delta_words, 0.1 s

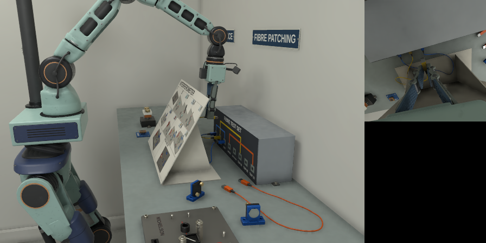R 99 300 1199, -9 100 -1, 20 0 -98, 12. Base. Camera 460, 0 27 96, 100 1 0

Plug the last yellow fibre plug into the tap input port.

R right 15 down 21 near 48 tipleft 1 close 12 B500500500
